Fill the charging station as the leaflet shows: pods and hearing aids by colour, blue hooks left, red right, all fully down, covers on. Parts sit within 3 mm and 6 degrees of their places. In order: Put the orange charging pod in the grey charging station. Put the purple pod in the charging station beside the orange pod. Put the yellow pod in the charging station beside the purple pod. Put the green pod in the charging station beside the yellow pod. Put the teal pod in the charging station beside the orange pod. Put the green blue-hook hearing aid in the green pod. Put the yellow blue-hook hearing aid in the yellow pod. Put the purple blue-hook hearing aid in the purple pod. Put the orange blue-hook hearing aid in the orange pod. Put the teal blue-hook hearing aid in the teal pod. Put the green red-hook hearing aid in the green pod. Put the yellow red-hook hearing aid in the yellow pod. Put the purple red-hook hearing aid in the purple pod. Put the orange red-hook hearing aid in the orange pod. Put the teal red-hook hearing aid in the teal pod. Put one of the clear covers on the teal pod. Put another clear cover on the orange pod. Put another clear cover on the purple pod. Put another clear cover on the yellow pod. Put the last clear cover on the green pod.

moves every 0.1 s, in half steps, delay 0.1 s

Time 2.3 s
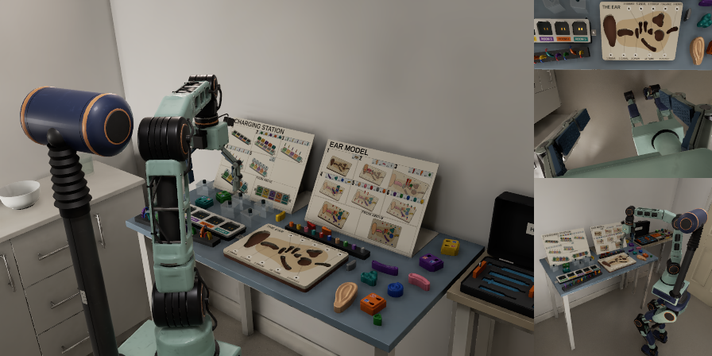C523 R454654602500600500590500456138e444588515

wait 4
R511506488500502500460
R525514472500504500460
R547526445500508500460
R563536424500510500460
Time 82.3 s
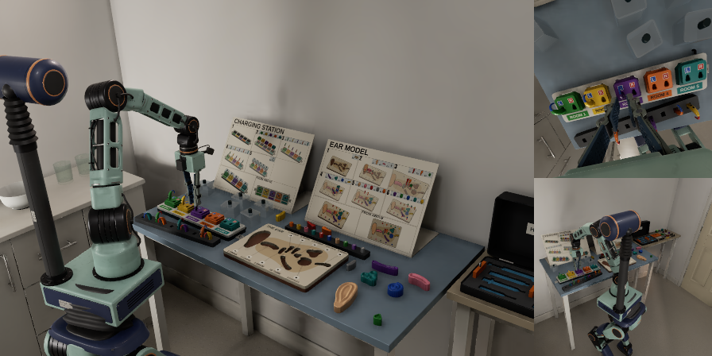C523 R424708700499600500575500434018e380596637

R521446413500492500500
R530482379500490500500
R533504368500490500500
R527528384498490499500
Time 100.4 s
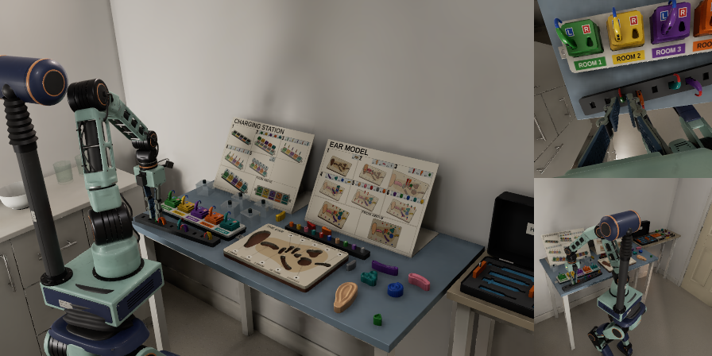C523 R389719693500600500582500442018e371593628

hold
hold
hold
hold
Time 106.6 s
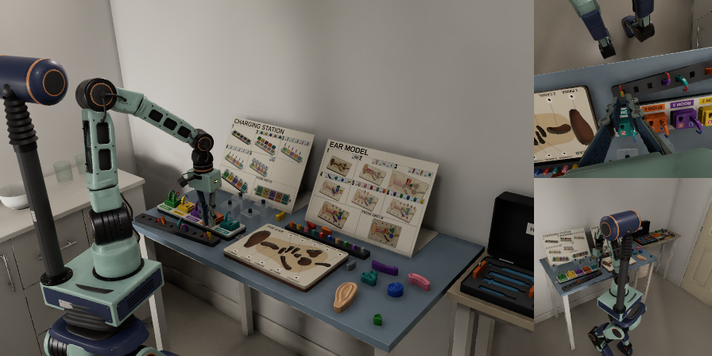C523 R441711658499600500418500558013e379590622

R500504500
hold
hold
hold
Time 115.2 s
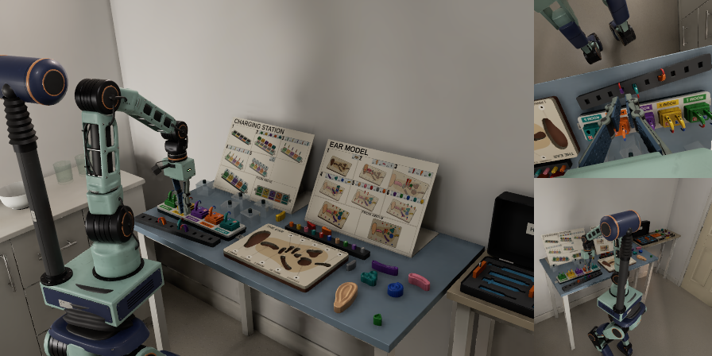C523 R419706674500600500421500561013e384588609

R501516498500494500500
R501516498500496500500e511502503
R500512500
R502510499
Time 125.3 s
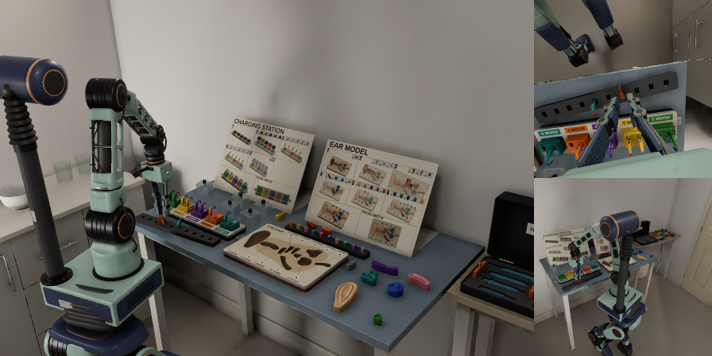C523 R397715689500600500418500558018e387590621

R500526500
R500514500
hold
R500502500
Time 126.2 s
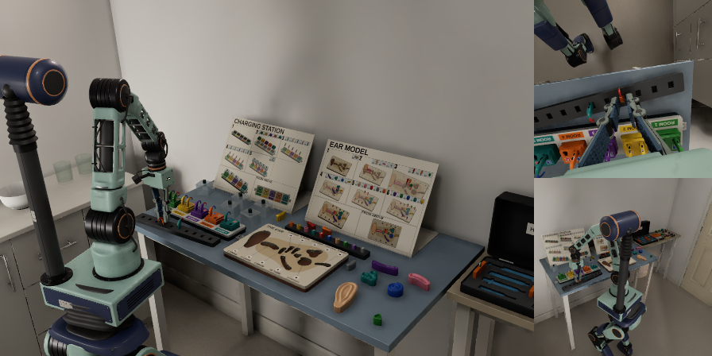C523 R397719689499600500418500558009e388591624

hold
hold
hold
R500496500
R500482500
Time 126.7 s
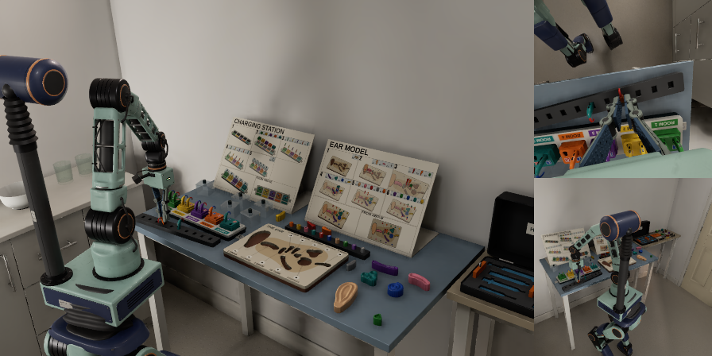C523 R397719689499600500418500557008e388591624

R500462500
R500430500500502500500
R504404499500510500500
R522412496500544500500
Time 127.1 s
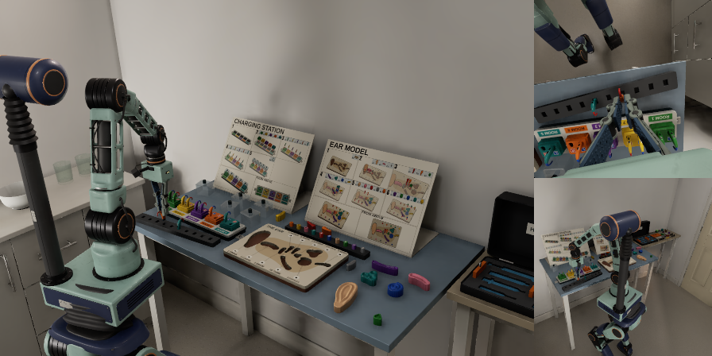C523 R397710689500600500418499558008e386589618

R542442494498582501500
R555474495498604501500
R555492495498610501500
R554500493498610501500
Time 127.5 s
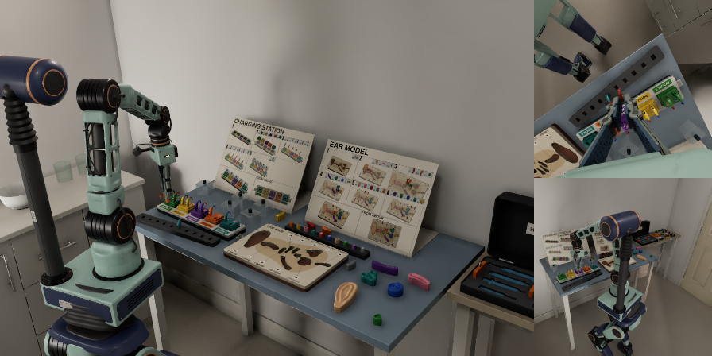C523 R405697688500600500459499591008e384588612

R554502493500610500500
R556502492499612498500
R556500492499612498500
R555500495499610498500
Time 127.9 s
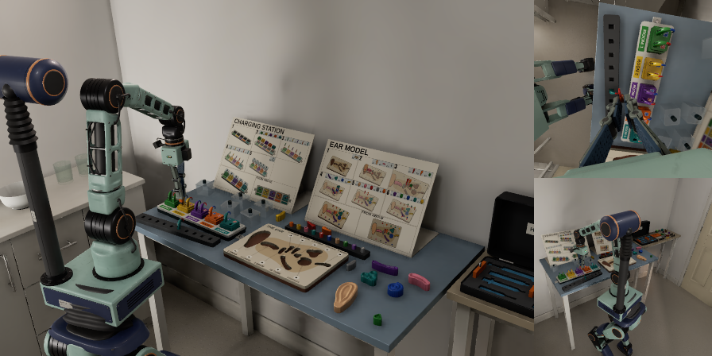C523 R418697687500600500550500587008e387589614

R554500493500612500500
R554500493500612500500
R554500493500610500500
R555502495500610500500
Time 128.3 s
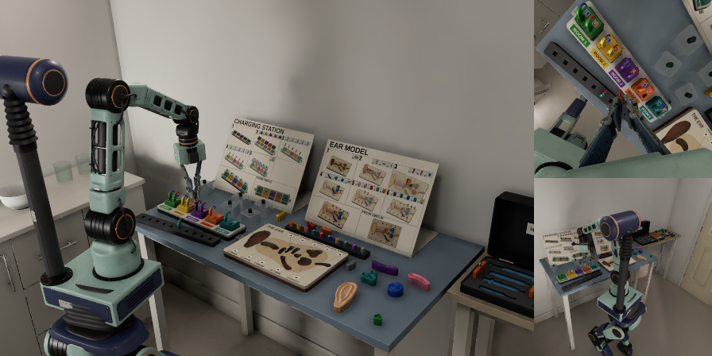C523 R429697685500600500595500530008e389589616

R555506495500610500500
R548524494499598498500
R538540495499580498500
R524546495500548500500
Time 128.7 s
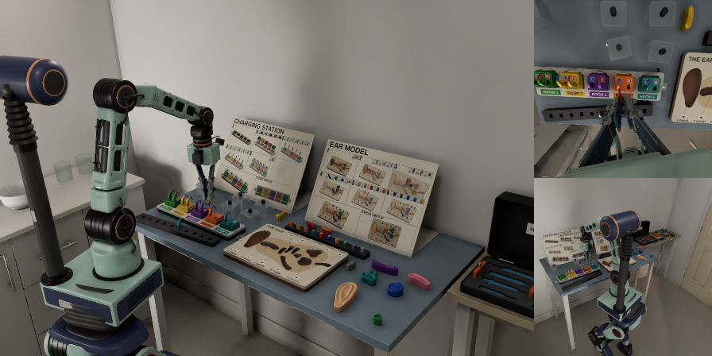C523 R440699684500600500588500453008e393591621

R512542497500522500500
R504528499501508498500
R501514502
hold
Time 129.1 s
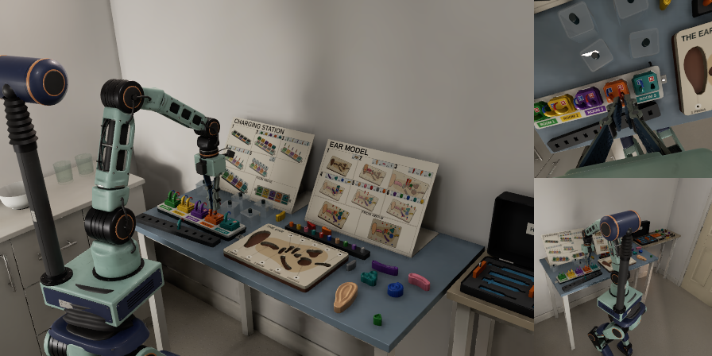C523 R444708684500600500574500433008e396593625

hold
hold
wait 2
R498508499499500502500
R498518499
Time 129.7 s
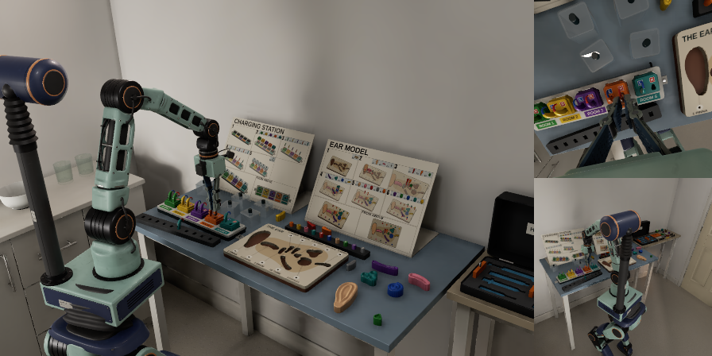C523 R443708684500600500574500433008e396593626

R498522501
R500520500
R500516500
R500512500
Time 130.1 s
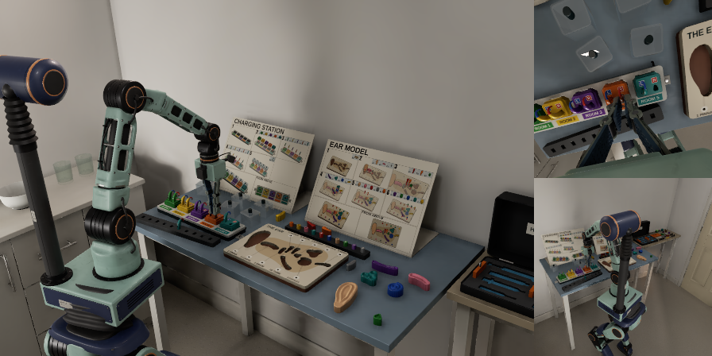C523 R443712683499600499574500433008e397594627

hold
hold
R500504500500500500510
R500504500500500500505
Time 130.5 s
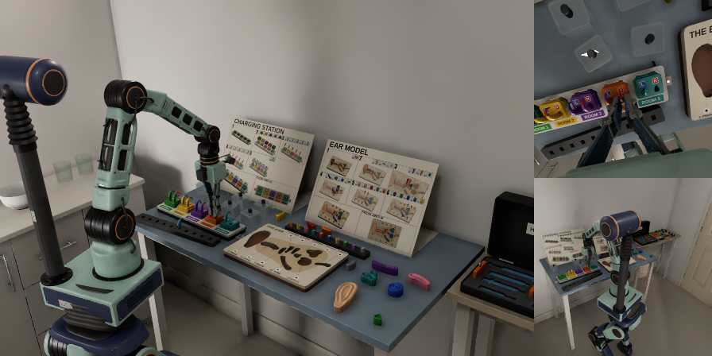C523 R443713683500600500574500433008e397594628

hold
hold
R500492500
R500478500
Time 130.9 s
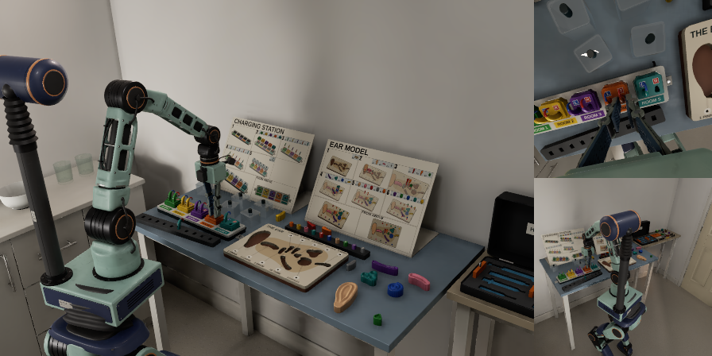C523 R443714683500600500574500433013e397594628

R498452501
R496420499
R469418494500498500500
R426444488500492500500
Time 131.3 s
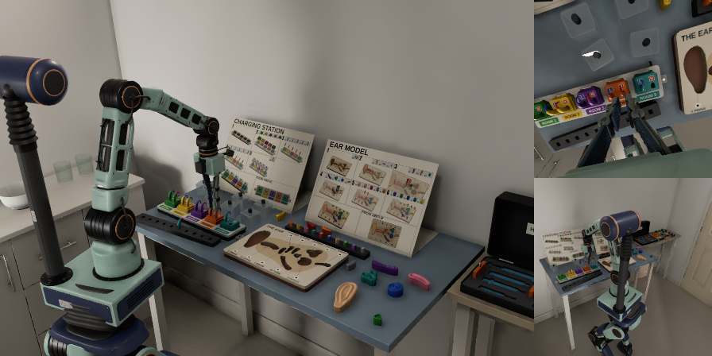C523 R443703684500600500574500433013e394592623

R391476483498488501500
R380504480498486501500
R397534482500488500500
R428556487501492502500
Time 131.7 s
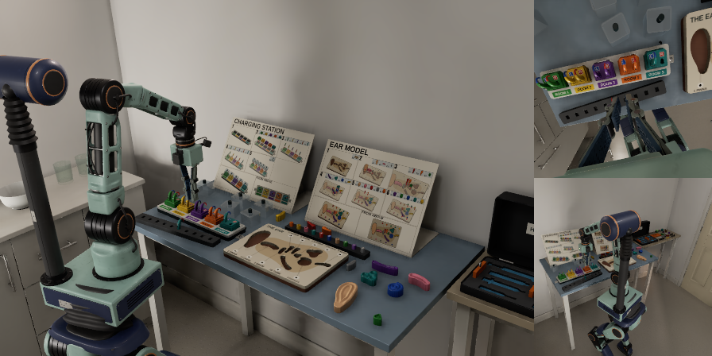C523 R422697680500600500579500439013e385588610

R457562494
R480550497499498502500
R493534498
R498518501
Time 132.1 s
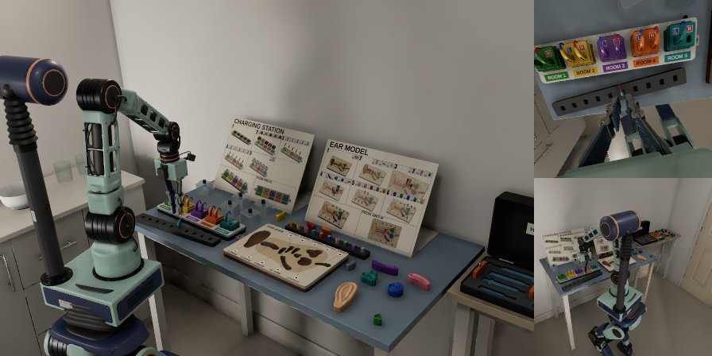C523 R411708678500600500582500442013e385588611

R500508500
hold
hold
hold
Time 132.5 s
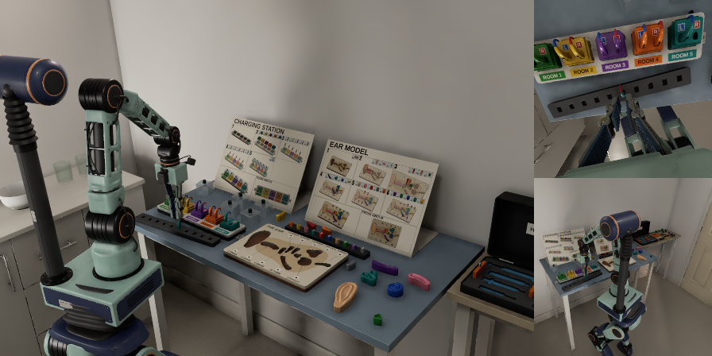C523 R411711678500600500582500442013e385588613

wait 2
R500510500500500500505
R500520500
R500530500
R500534500
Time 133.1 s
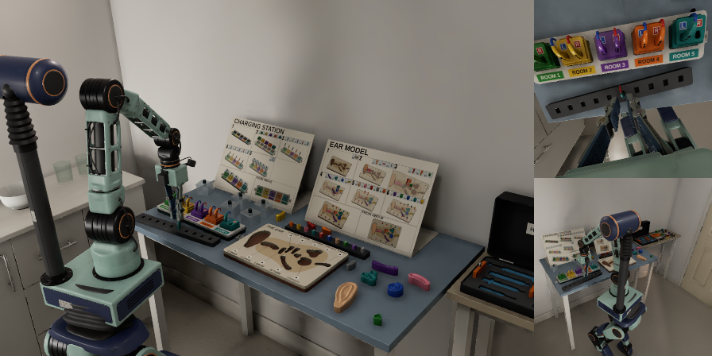C523 R411714678499600500582500442018e386589616

R501526502
R500516500
hold
hold
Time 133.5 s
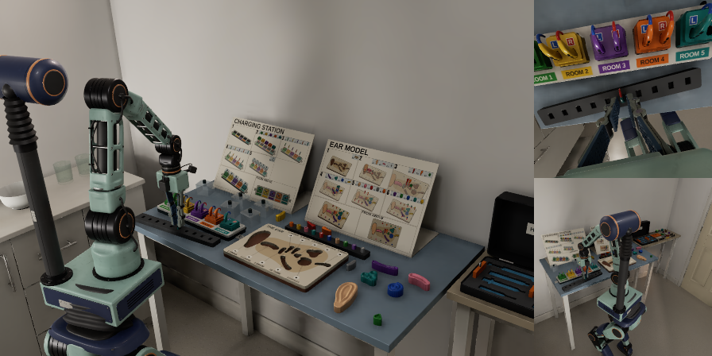C523 R411719678499600500582500442018e387590618

hold
R500500500502500499482
hold
hold
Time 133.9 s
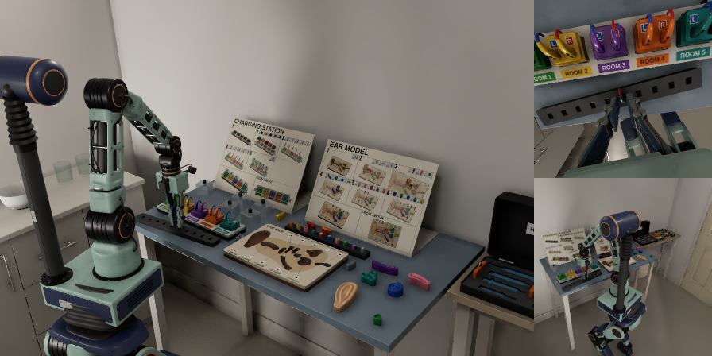C523 R411719678500600500582501442018e387589618

hold
hold
hold
hold
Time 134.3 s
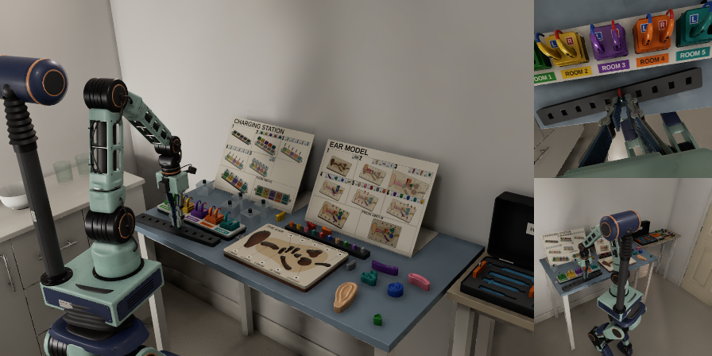C523 R411719678500600501582501442009e387589618

hold
R500490500
R500474500
R500446500
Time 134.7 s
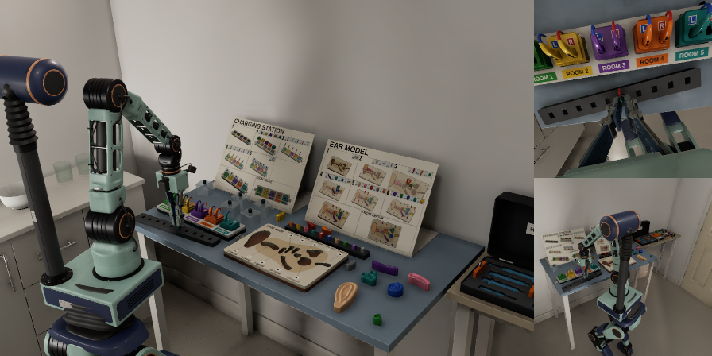C523 R411716678500600501582501442008e386589616

R502412499
R522396496
R555400490498504501500
R592428486498506501500
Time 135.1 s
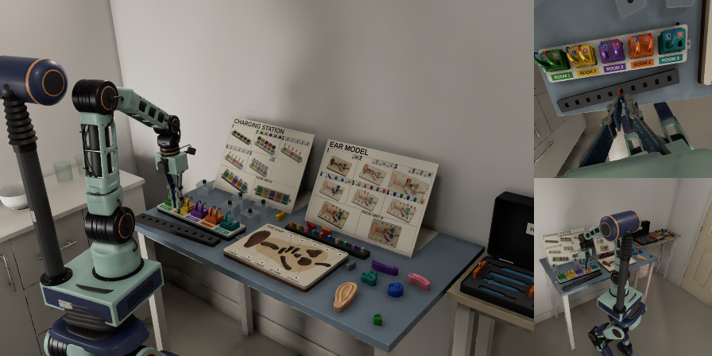C523 R414699677500600501582501442008e383588607

R618466483498508501500
R632496481498510501500
R636512480498510499500
R617530481499508498500
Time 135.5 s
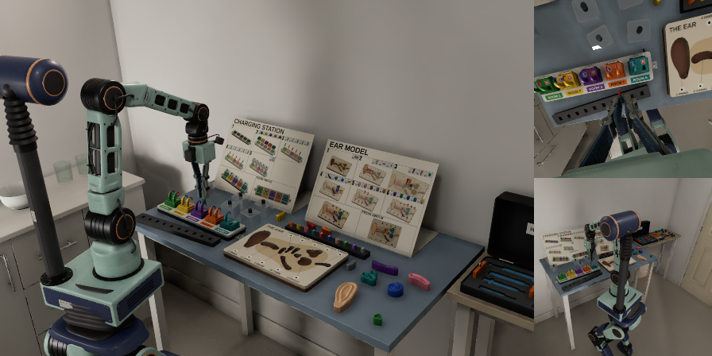C523 R440692674498600500578501437008e387588610

R589558485501506498500
R558568492501504496500
R528560496
R508540498
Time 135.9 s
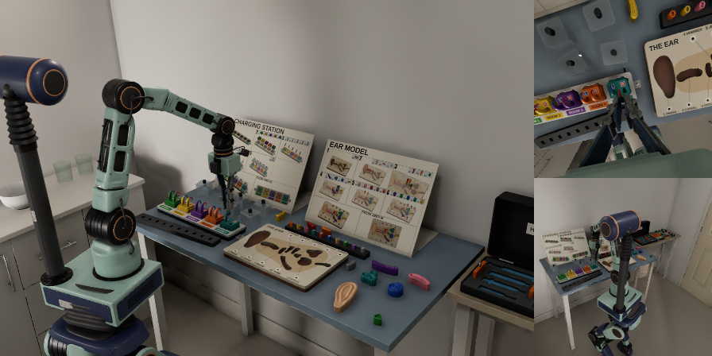C523 R457704671499600500575501434008e397592621

R502524499
R500510500
R498504501
hold
